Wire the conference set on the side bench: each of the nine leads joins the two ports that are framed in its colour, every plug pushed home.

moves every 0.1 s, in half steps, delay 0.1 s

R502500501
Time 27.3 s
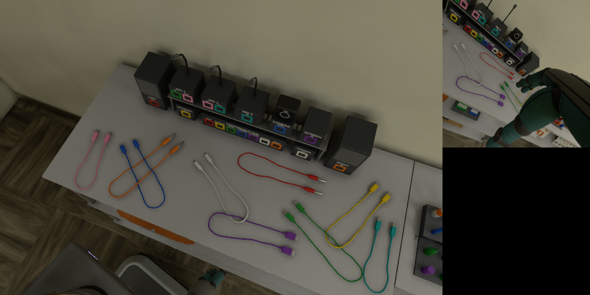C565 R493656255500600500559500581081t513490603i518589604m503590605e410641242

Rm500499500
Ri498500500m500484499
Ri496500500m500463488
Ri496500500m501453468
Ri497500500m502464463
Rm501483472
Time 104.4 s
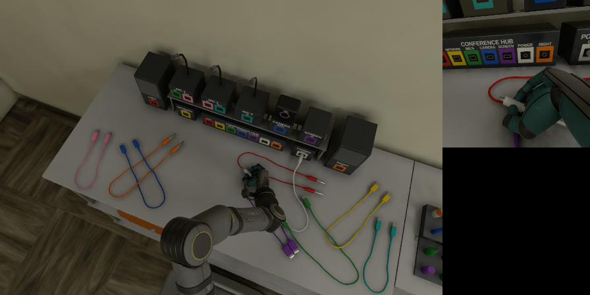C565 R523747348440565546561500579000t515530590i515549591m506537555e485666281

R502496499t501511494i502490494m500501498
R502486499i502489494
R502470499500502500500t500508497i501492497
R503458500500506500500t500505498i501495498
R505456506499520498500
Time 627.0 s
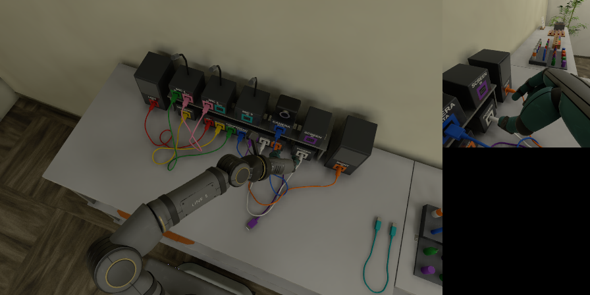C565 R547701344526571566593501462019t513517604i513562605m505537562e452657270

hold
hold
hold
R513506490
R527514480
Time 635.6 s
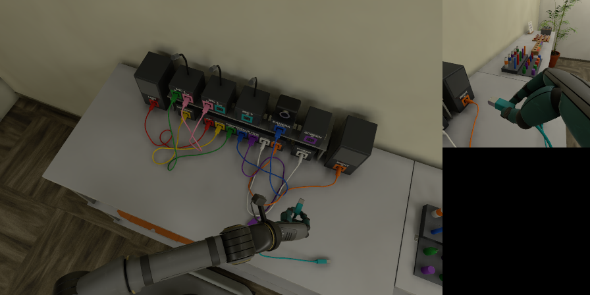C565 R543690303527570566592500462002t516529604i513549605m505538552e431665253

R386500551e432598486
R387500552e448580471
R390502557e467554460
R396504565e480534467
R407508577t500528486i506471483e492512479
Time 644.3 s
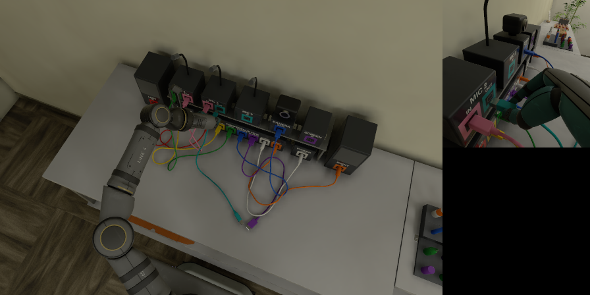C565 R496711380523579557593501462002t514529604i514550606m505538553e441685286

R506500508i501489496
R505500506
hold
hold
hold
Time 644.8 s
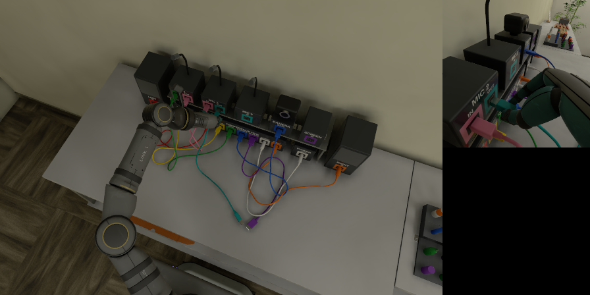C565 R497711381523579557593501462004t514527605i513549605m505538553e442685287

R502500503
R504500505
Rt501512496
R505500504t501514495i502487495
Rt502516494i503485494
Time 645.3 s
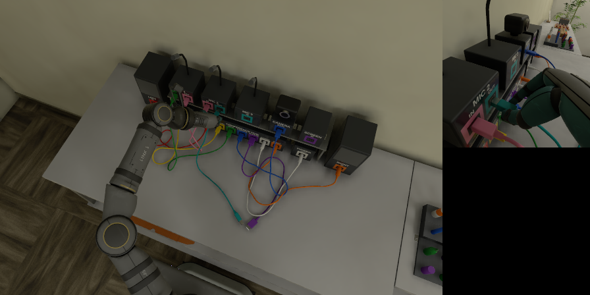C565 R497711382523579557593501462003t514528604i513549605m505538553e442686288

Rt502517494i503482493
Rt503519493i504480491
R501500502t503521492i504478490
R498500494
R496500485
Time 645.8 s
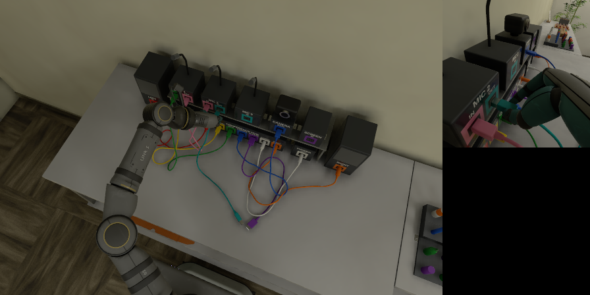C565 R497711382523579557593501462002t513529604i513550605m505538553e442685287

R496500485
Rt502514495i502484494
Rt501508497i500489496
hold
Ri501489496
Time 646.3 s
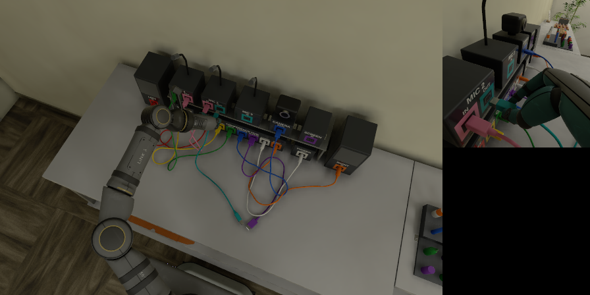C565 R496711380523579557593501462003t514528604i513550605m505538553e440685286

hold
R500496500500498500500
R498494501500496500500
R498490501502494499500
R500490503503492498500
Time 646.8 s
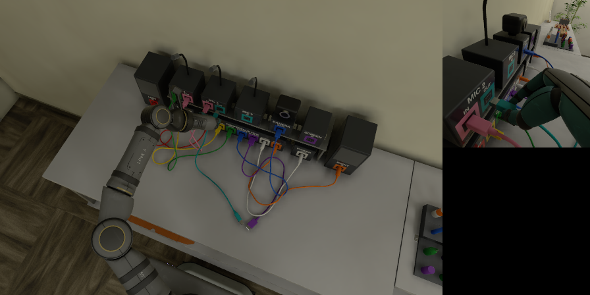C565 R496711380522579557593501464004t514527604i513549605m505538553e440685285

R501490504
R502494506
R505498506
R506500508
R506500508
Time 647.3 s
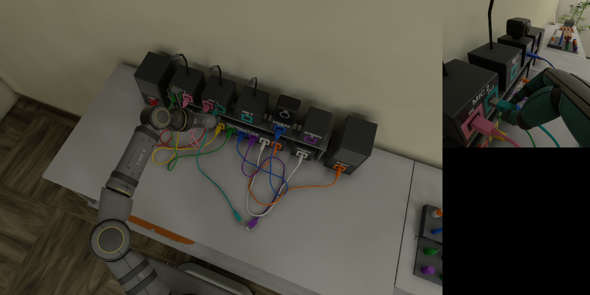C565 R496710381521578559594500466004t514527604i513549605m505538553e440684285

R505500506
Rt502511497
R504500505t502513496i502487495
Rt503515495i503485494
Rt503517494i503482493
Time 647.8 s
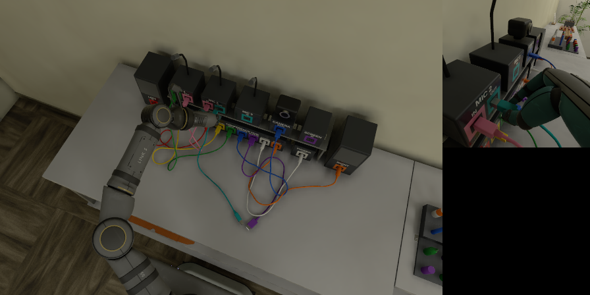C565 R496709382521578559594500466003t513528604i513549605m505538553e441685286

Rt504519492i504480491
R502500503t504521491i504479490
R500500497
R498500491i504478490
R501504492
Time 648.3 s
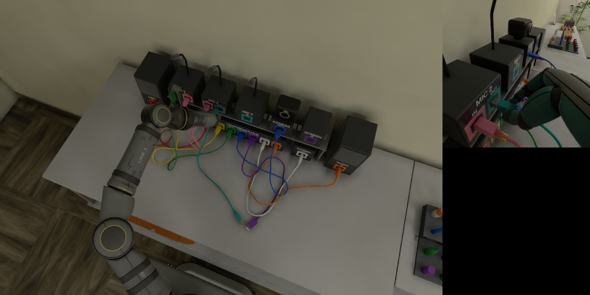C565 R496710382521578559594500466002t514529604i514549605m505538553e440684285

R505506494t502516495i503483493
R507506500t501509497i501489496
R508504504t501508498i499490496
R508502507t502509497i497489496
R505500506i500490496
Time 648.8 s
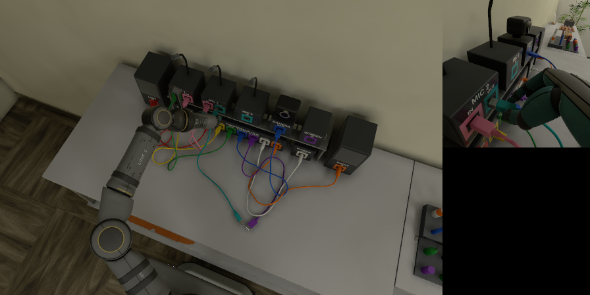C565 R497711381521578559594500466004t514527604i514549605m505538553e440685286

R504498505
Rt503512496i502488496
Rt503514496i502486495
Rt503516494i503483493
Rt504518493i504481492
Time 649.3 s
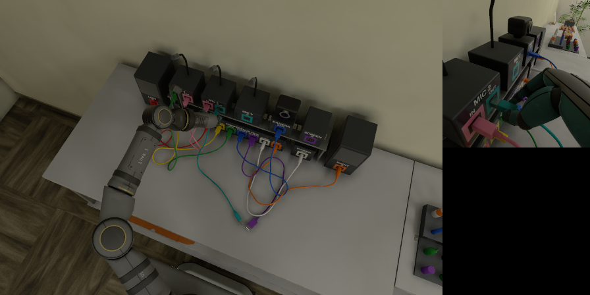C565 R497711382521578559594500466003t513528604i513549605m505538553e441685286

Rt504521492i504478490
R505500504
R505500506
hold
hold
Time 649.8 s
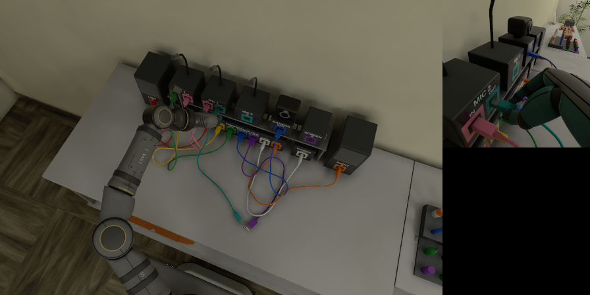C565 R497711382521578559594500466002t513529604i514549605m505538553e441685286

R505502506
hold
hold
hold
R500500500
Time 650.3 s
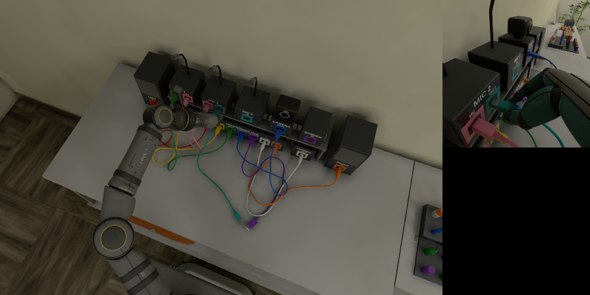C565 R497711382521578559594500466002t512529604i514549605m505538553e441685286

R498500494
R498498494
R499498496t504518493i502481492
R500496500t503511496i501488495
R502498503t503509497i499490496
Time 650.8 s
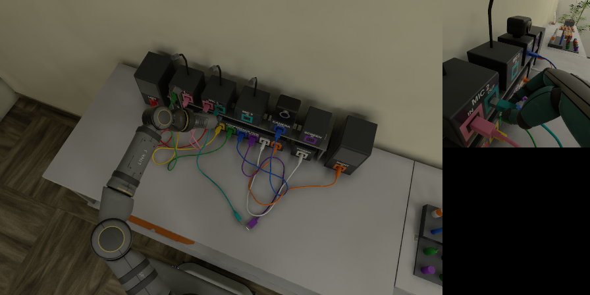C565 R496711381521578559594500466002t514529604i518549606m505538553e440685285

R505498506i497489495
R505500506i500490496
Rt503511497
Rt503513496i502487496
Rt503515495i502485495
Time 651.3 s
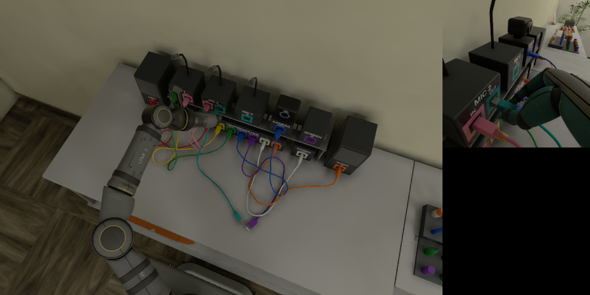C565 R496710382521578559594500467003t514528604i513549605m505538553e441685286

Rt503517494i503483493
Rt504519492i504480491
Rt504521491i504478490
R502500496i504479490
R501502492
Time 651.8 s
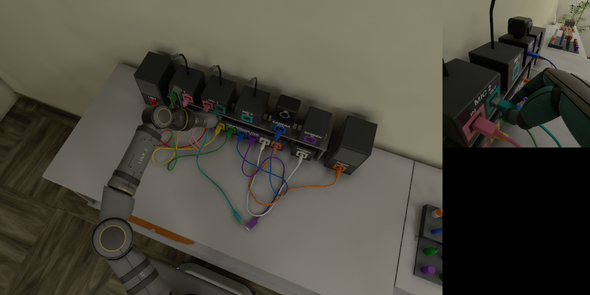C565 R496710382521578559594500467002t515529604i513549605m505538553e440685286

R503504490
R505508494t501514495i502485494
R507506500t500508498i501490497
R508504504
R508500507t499509497
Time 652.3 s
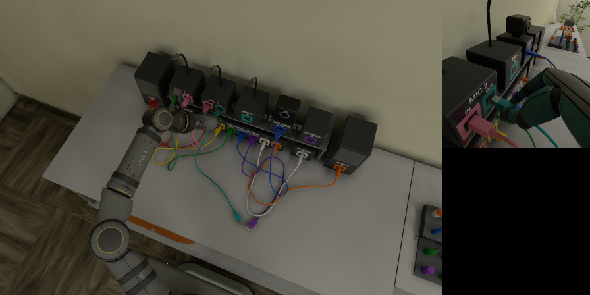C565 R497712381521578559594500467003t516528604i513549606m505538553e440685285

R505500506
hold
hold
hold
R504498502
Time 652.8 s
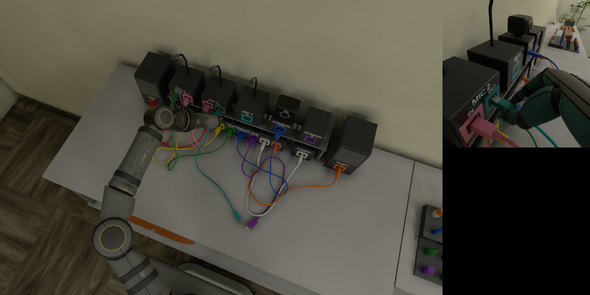C565 R497712382521578559594500466003t515528604i513549606m505538553e440685286

R504500505
R504500505
Rt500511497i502487495
Rt501514496i503485494
Rt501516494i503483492
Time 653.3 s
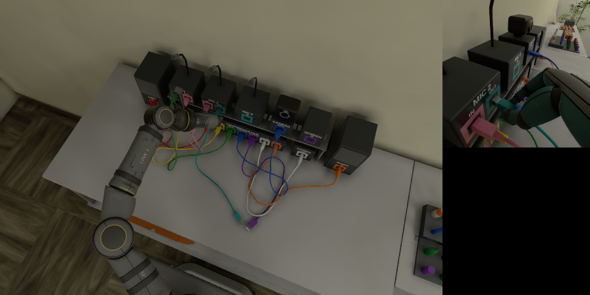C565 R498712382521578559594500466003t515528604i513549606m505538553e441685286

Rt501518493i504481491
R502498503498500501500t502523490i505476488
R502496503489500498500t501524489i505475487
R501494504479500498500
R500494507470498497500
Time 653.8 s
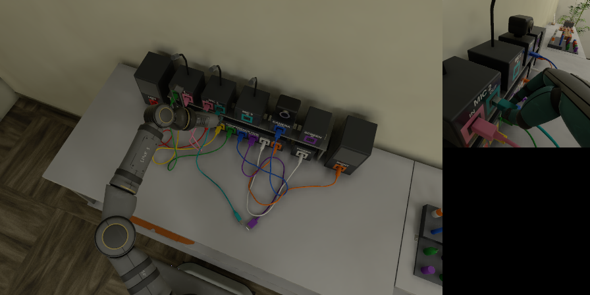C565 R497711382522581554594497466002t515529604i513549605m505538553e443685288

R499494508470500497500
R499496508479502498500
R502500509490504500500
R503502510497506502500
R502502513498508501500
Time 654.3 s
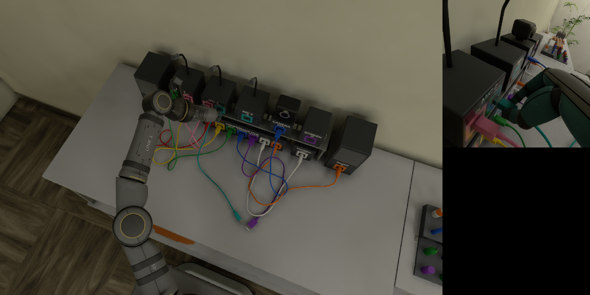C565 R497711383524588542593492465002t514529604i513549605m505538553e451687294

R502502513
R504504512500504500500
R505504514
R505502514
hold
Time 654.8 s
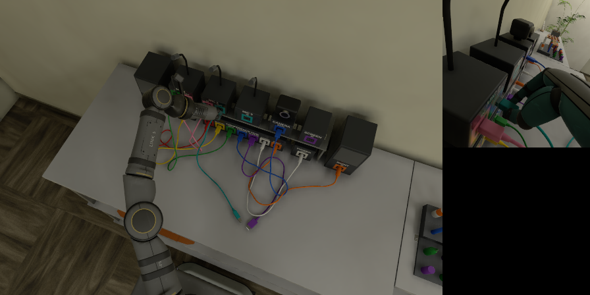C565 R498710384526588540592491461002t513530603i513550605m505538553e457688297

R504504512
hold
hold
Rt504521491
hold
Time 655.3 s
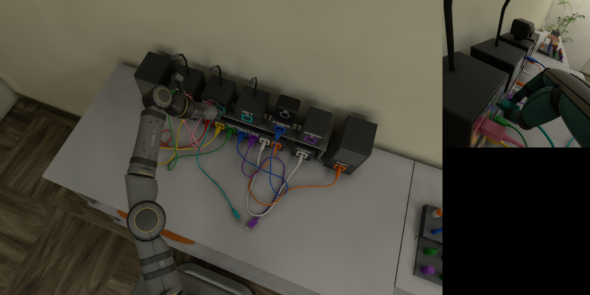C565 R498710384525588540592491461002t512530603i513551605m505538553e458689297

R502502506
R501502502t504516494i504479491
R500502500t501506498i501493498
Rt499500500i500501500
Rt499499500i500501500
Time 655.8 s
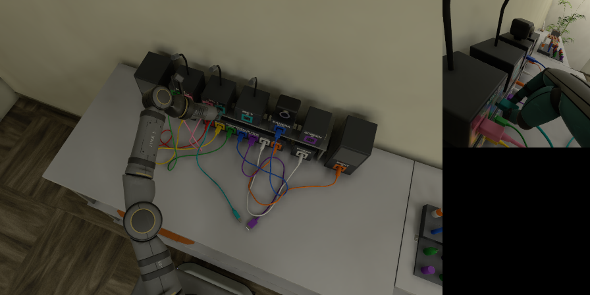C565 R497711384525588541592491461003t513529604i513552606m505538553e455688296

Rt499498500i500501500
Rt500497500i500501500
Rt500496500i500503500
Rt500497500i500502499
hold
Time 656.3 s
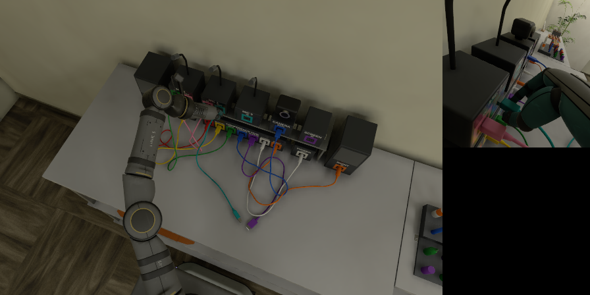C565 R497711384525588541592492462009t512525604i513556606m505538553e455688296

Rm500500501
hold
Rm500499503
Rt501499500m500500503
Rt501499501m500499506
Rm500500504
Rm500501503
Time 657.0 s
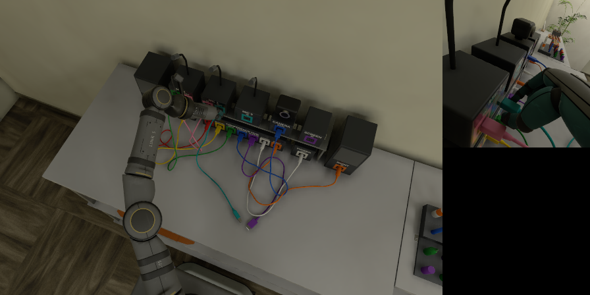C565 R497711384525588541592492462010t513524604i513556605m505537559e455688296

Rt500499500m500500502
Rm500500502
hold
R501500494509500498500m500500502
R499502488517500500500
R497502482523498498500
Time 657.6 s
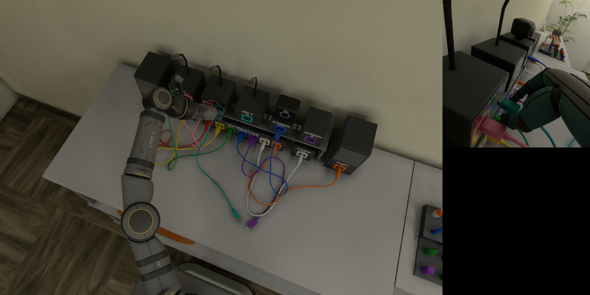C565 R497711384525586545592493461011t513523604i513556605m506537562e451688294

R498502481523498498500
R498502481523498498500
R500502480523500498500
R501502482525500496500e456496461
R500504483523498498500e461492462
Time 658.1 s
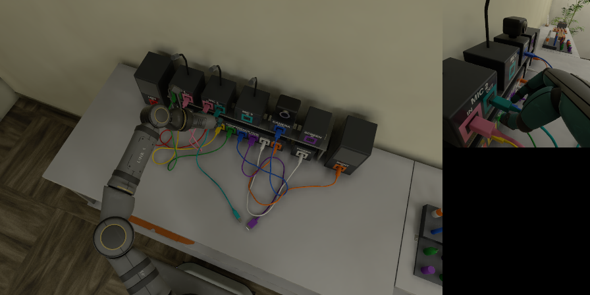C565 R497711380526575560592498462011t513523604i513556605m506537562e438687285

R499502488516498498500e476492475
hold
R502500499
Rt500502500i500499500
Rt500505500i500496500
R503500500
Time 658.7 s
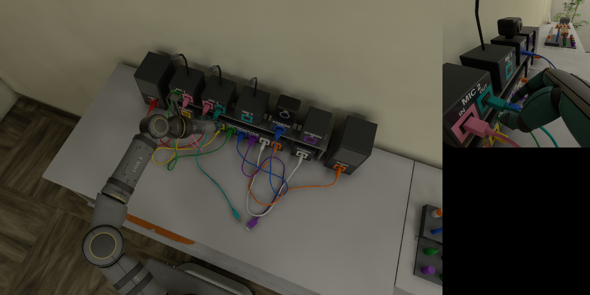C565 R496712379526571566593500462010t513524604i513556605m506537562e435686282

Rt500504500i500496500
Rt500504500i500496500
Rt500504500i500496500
Rt500504500i501496500
Rt500504500i501496500
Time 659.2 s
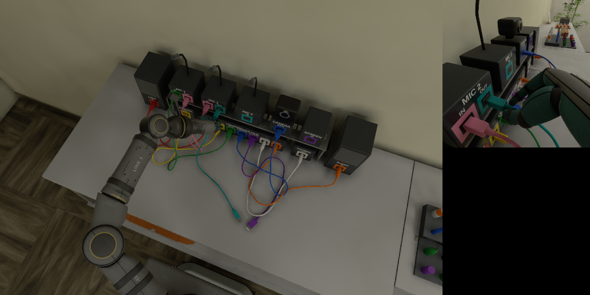C565 R496712379526571565593500462001t513530604i513550605m506537562e436686282

Rt500504500i501496500
Rt500499500i500495500
Rt500504499i500496499
R501500502t501508497i501493497m500499498
Rt501516495i502487495m500500497
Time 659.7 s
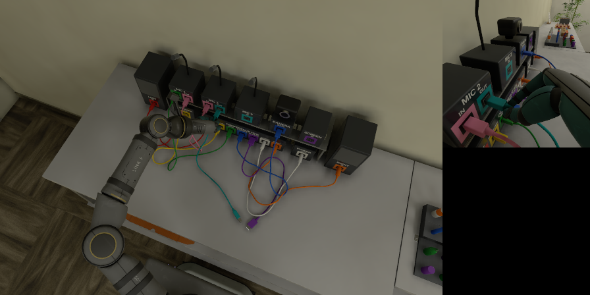C565 R496712379526571565593500462000t513531605i513547606m506537562e435686282

hold
Ri502487495m500500497
Rm500500497
Rt502514495i503486494
Rm500500497
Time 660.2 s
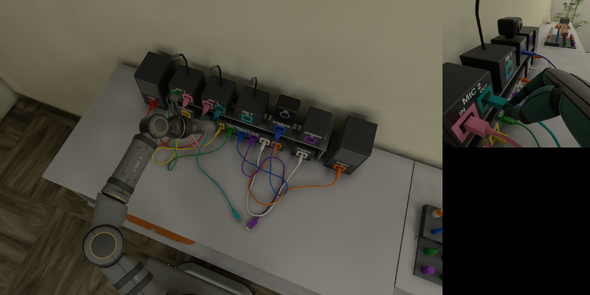C565 R496712379526571565593500462000t512534604i514546605m506537557e436686282

hold
Rm500500498
Rm500500498
R503498508
R503500510
R505500514m500501499
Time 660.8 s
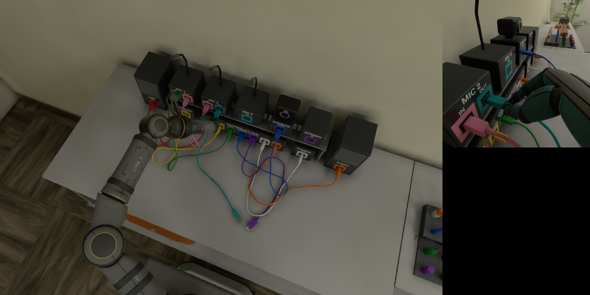C565 R496712379527571565592500462000t513534604i516547606m506537554e436686282

R508502517
R508502521
R508502524
R509502526
R510504527
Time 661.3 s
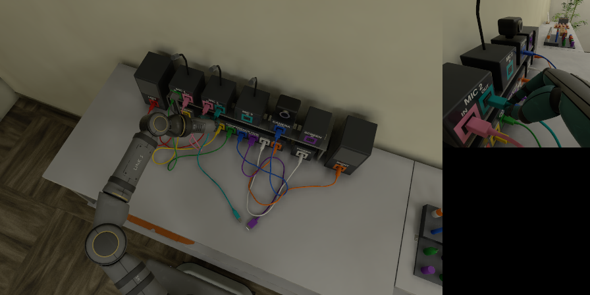C565 R496712380527571565592500461000t512535604i515547606m506538553e437687284

hold
R508502521
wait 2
R507500522
R508502527
hold
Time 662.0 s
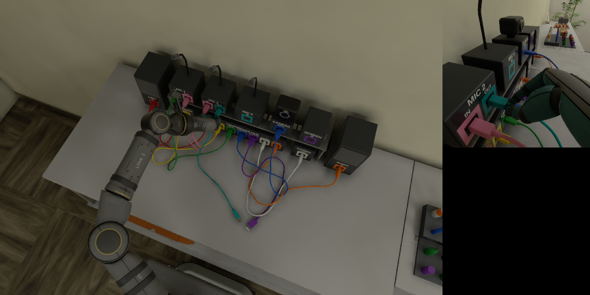C565 R497712381527571565592500461000t511535604i515547606m506538553e438687285

hold
R506500518t503507497i501490496m500500502
R504498512t502497500i500499499m500499503
R502498503t502490501i499505500m500499508
R499496496t502489501i500506500m500499504
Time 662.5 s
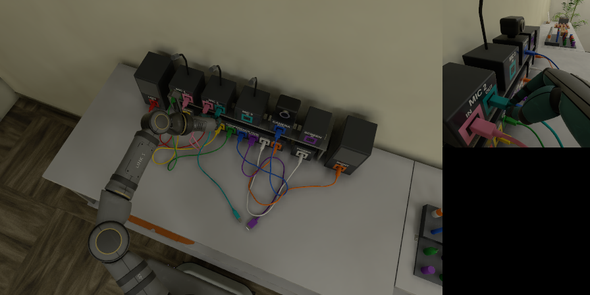C565 R497712381527571565592500462000t512533604i513549605m506537557e438687284

R501496494t501490500i499505500
R502496493t500496500i499504500m500500502
R501498494t500499500i500502500
R501496494t500498500i500503500
R501492494t500496500i500504500m499500502
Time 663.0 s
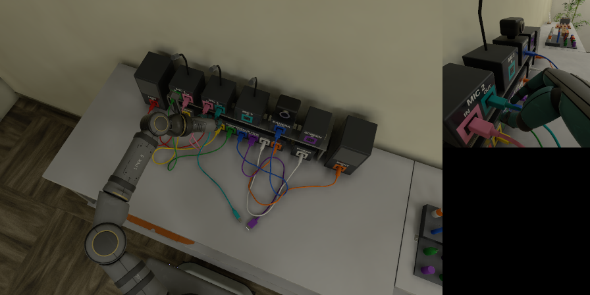C565 R496712380526571565593500462009t513524605i513555605m506537561e436686283

R498488491t500497500i500502500
R495480484t500494500i500505500m500500501
R490470473
R484460455
R478456441
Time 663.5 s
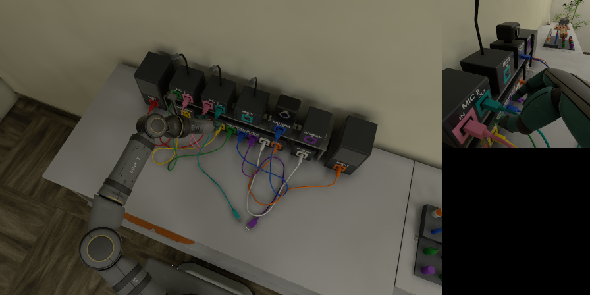C565 R494706375526571566593500463019t513518605i513561605m505537562e434683278

R478460441
R484470452
R491484472
hold
R502498499
